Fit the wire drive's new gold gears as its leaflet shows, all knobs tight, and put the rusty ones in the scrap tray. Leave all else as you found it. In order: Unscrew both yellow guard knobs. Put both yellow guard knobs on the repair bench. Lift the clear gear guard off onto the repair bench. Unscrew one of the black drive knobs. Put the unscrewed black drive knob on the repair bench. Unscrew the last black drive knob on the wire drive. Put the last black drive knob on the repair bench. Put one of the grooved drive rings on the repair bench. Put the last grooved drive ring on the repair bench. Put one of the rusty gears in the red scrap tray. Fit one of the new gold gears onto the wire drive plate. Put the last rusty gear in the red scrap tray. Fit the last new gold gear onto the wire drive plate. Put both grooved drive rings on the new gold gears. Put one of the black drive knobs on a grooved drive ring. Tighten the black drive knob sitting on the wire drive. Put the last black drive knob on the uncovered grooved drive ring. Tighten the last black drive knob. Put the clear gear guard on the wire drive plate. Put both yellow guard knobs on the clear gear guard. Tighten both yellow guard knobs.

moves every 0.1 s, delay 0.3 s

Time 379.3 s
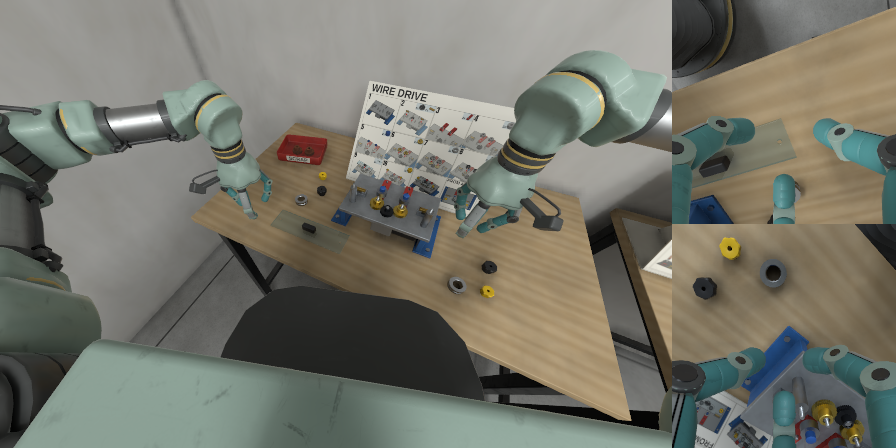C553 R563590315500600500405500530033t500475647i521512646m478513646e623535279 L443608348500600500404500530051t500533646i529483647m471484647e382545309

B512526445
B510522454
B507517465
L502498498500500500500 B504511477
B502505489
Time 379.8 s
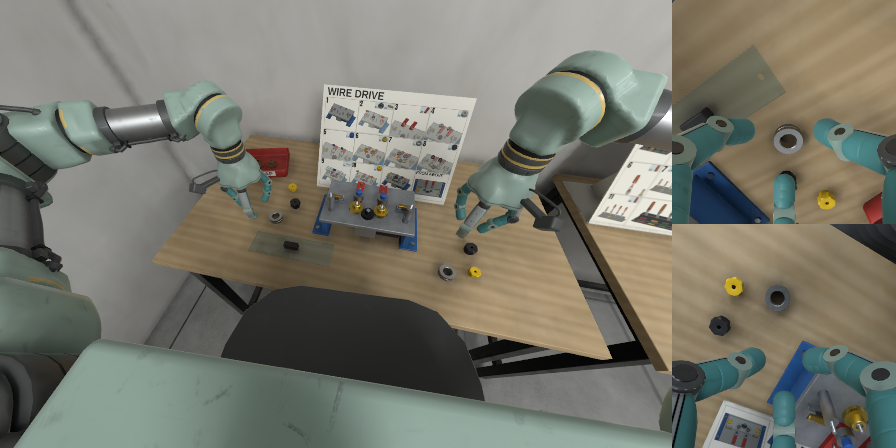C553 R563590314500600500405500530033t500475647i521512646m478513646e622535277 L443608348500600500404500530051t500533646i529483647m471483647e382544311

L501498498
hold
hold
hold
hold
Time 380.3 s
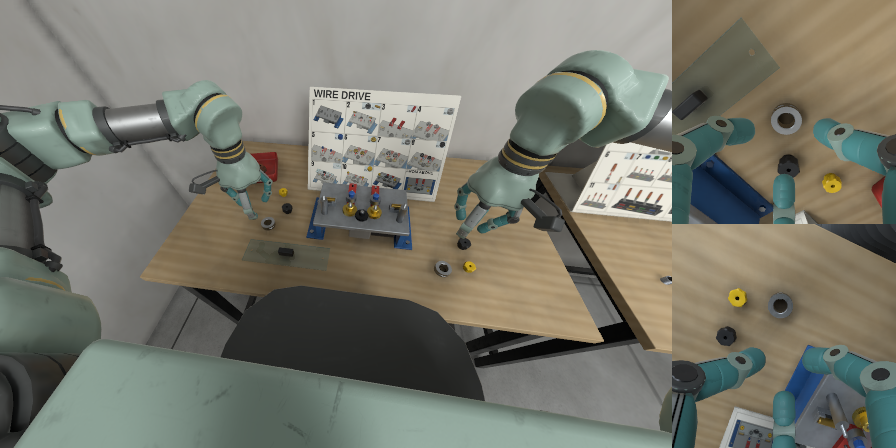C553 R563590315500600500405500530033t500475647i521512646m478513646e622535276 L443607348500600500404500530051t500533646i529483647m471483647e382544314

R500503499500494500500t500493500i506503500m494503500 L501506501500506500500
R500510498500487500500t500491500i508504500m493504500 L502515503500513500500
R501521497500473500500i507504500 L505530507500524500500
R502532496500460500500 L506541510500532500500
R502541495500449500500 L506541510500532500500
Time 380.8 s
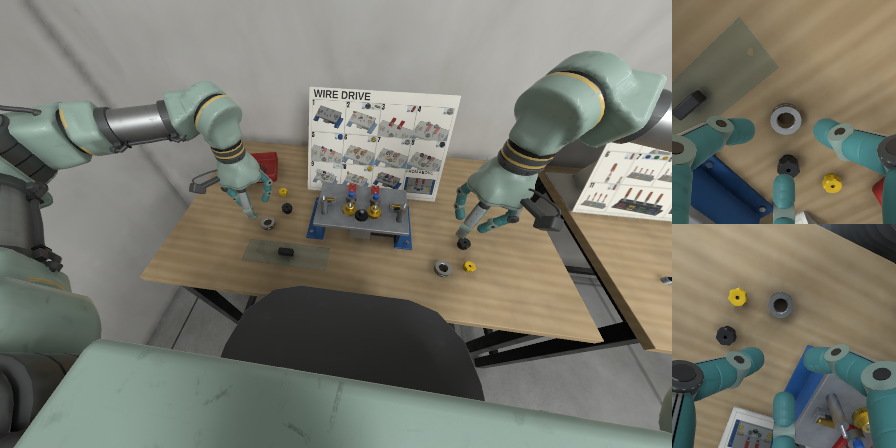C553 R563591315500600500403500526042t500470647i525514646m475515646e622535276 L444609348500600500406500534051t500533646i529483647m471483647e382545314

R502546495501442500500 L505533508500526500500
R501548494501439500500 L503520504501516500500
R502549494501438500500
R502547494500440500500
R502543495500445500500e498513504
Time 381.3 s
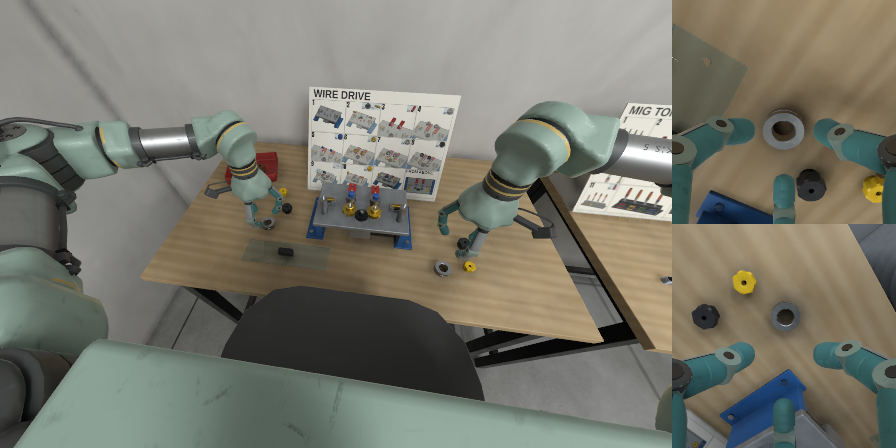C553 R563606313500600500407500463050t500467647i529517647m471517646e623542276 L446623352500600499424500565051t500533646i529483647m471483647e386551317

R501534495500456500500e499508503
R500524497501469500500
R500513497501482500500
hold
R500501498500497500500
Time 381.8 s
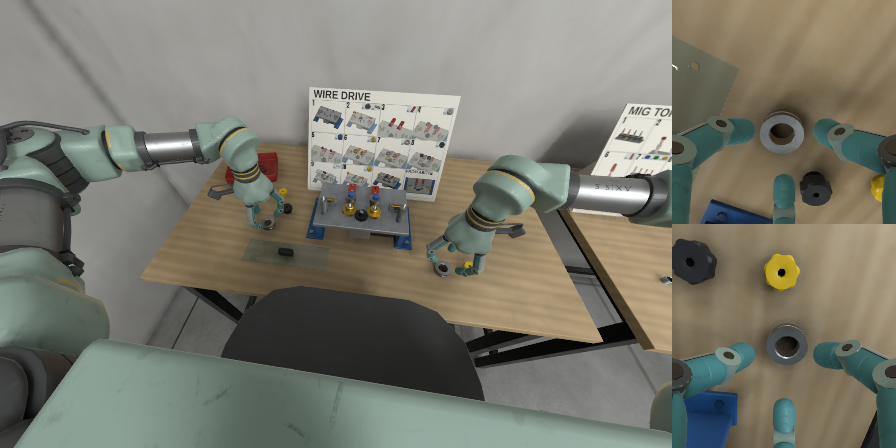C553 R564622312500600500453500412050t500467647i529517647m471517646e623547277 L446624352500600500426500567051t500533646i529483647m471483647e386552317

R500499499
hold
hold
R501502499 L501502499
R502507498 L503506498499500499500
R502513497 L503513498
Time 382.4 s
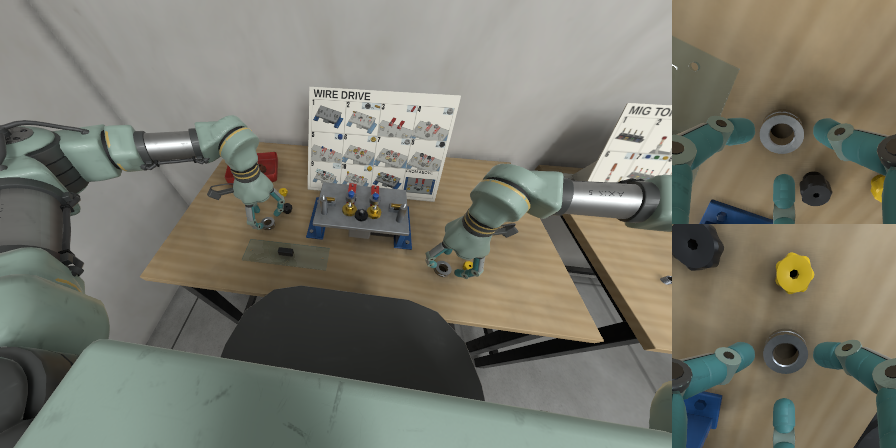C553 R564624311500600500460500409050t500467647i529517647m471517646e623547277 L446624352500600500426500567051t500533646i529483647m471483647e386551317

R501517498 L502516499
R500517498 L501517499500500500500
R500514499 L500514499
R500509499 L500509499
R500504499
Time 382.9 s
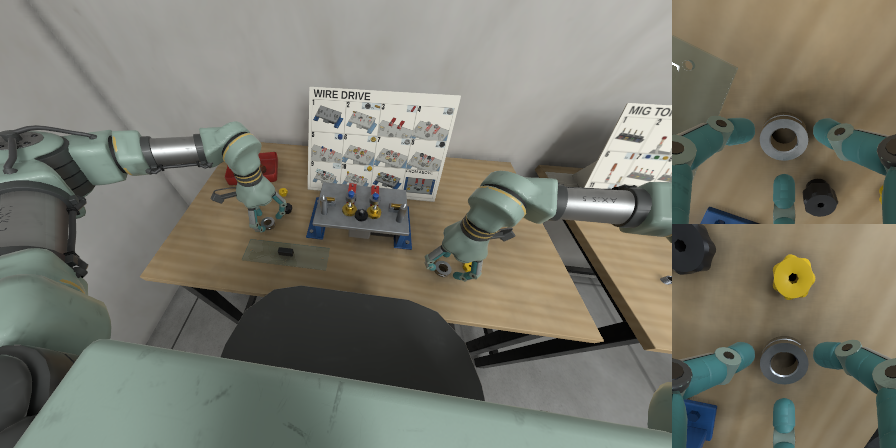C553 R564629311500600500459500409050t500467647i529517647m471517646e623550277 L446629352500600499426501567051t500533646i529483647m471483647e387554317

hold
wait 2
Rt500506500i496498500m504498500 Lt500492500i495503500m505503500
Lt500491500
Rt500506500i496498500m504498500 Lt500496500m505503500
Rt500505500i496497500m504498500 Lt500496500i495503500m505503500
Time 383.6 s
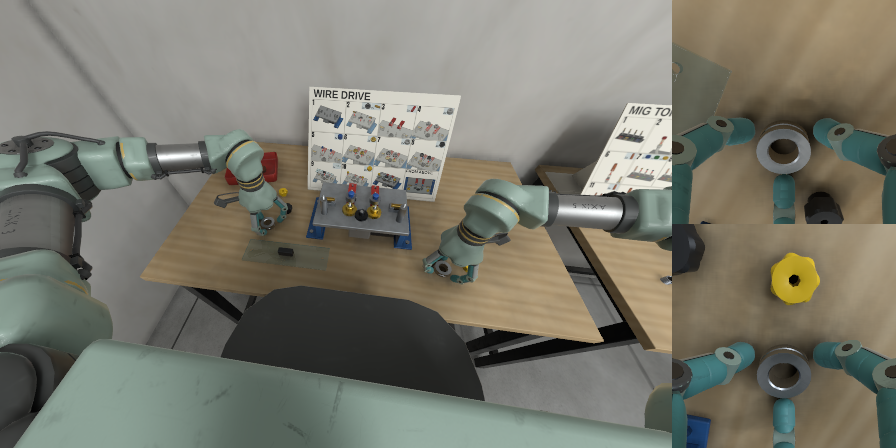C553 R565631311500600500459500409050t500467647i529517647m471517646e622551277 L446631352500600499426501567051t500533646i529483647m471484647e387556317

Ri496497500m504498500 Lt500497499i495503498m505503498
Ri496498500m504498500 Lt500492497i489506495m510506495
Rt500504498i496498498m504498498 Lt500491497i488507495m511506495
Rt500508496i491495495m508495496 Lt500490496i487507494m513506494
Rt500510496i488493495m510494495 Li488507495m512506495
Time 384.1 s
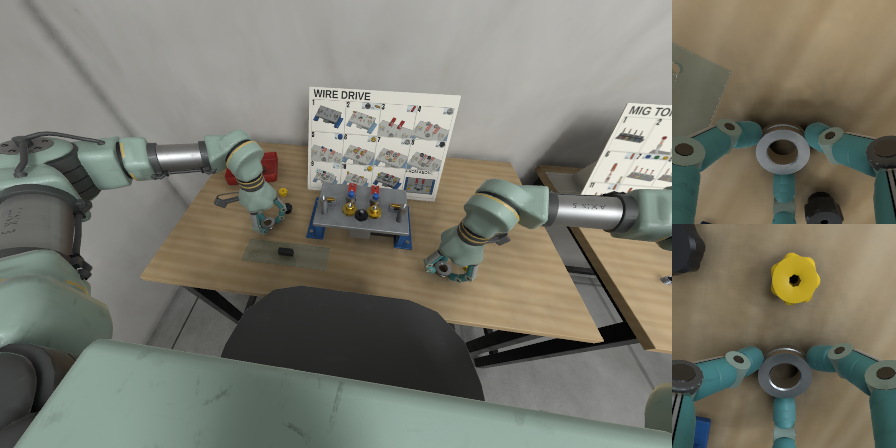C553 R565631311500600500459500409037t500474647i524514647m477514646e622551277 L446631352500600499426501567036t500526646i523487647m477487647e387556317

R500498499i489493495m510494495 L500498498
R500494499i489493495m511494495 L500493498
R500487499500498501500t500509496 L501487499
R500476500500486501500 L507475500
R499466500500472501500i489493495 L516464502
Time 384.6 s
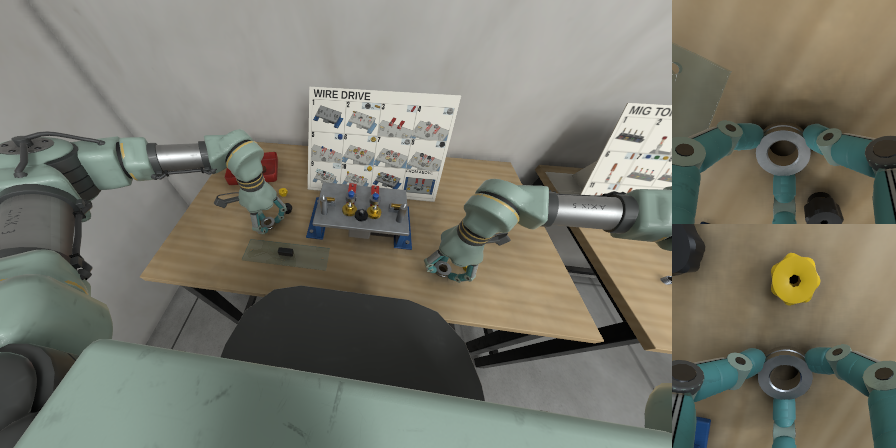C553 R565631311500600500459500409034t500476646i522513646m478513645e622551277 L446631352500600499426501567034t500525646i522487646m478488646e387556317

R499454502500455500500 L530455506500501500500t500490496i488508494m513506494
R499446503500445500500t500511496i487491494m512493495 L542452511t500488495i486510493m515507493
R499441504500438500500t500512495i485490493m514492493 L552453518t500487495i484511492m517509492
R499440504500436500500t500514495i483489492m516490493 L557457522t500486494i483511491m517509492
R499441504500437500500e493455495 L560461525
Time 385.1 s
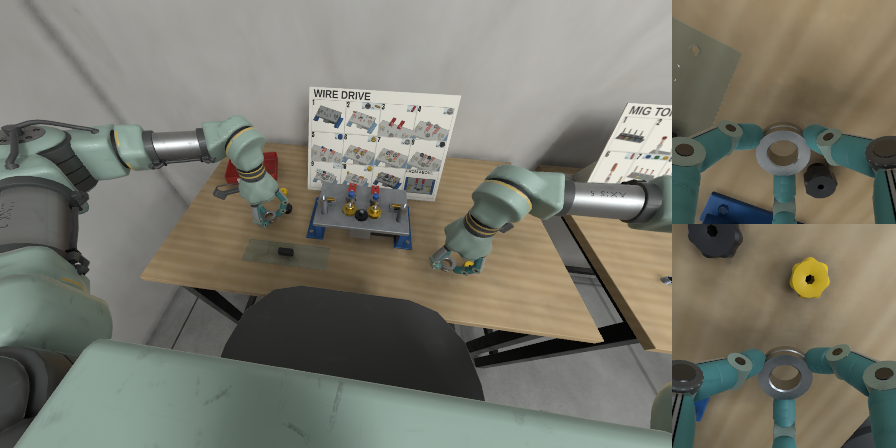C553 R564621312499600500489500401034t500476646i522513646m479513645e623542276 L452621353500600500426501567034t500525646i522487646m478488646e392549321

R499445504500442500500 L561464525501501500500
R499455503500453500500t500514494m516491492 L564467520
R499468502500466500500 L566470513
R499481500500480500500 L567474497
L565480482
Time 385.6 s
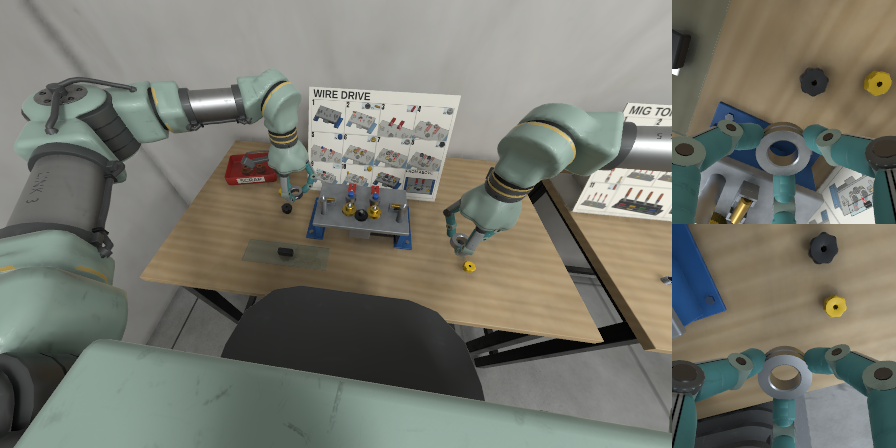C553 R564597314500600500570500428033t500476646i522513646m479512646e621526273 L477604362500600500427500568034t500524646i522487646m479488646e414541330

L556489466501501500500
L546499457
L531507461
L518512472
L508509485
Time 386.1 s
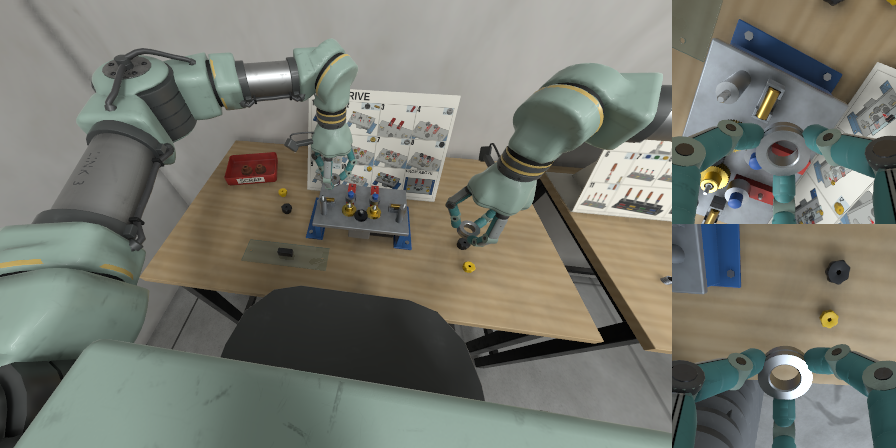C553 R564592314500600500581500442033t500476646i522513646m479512645e620523273 L501597355500600500428499569034t500524646i522487646m479488646e433537333

L502506493
hold
hold
hold
hold
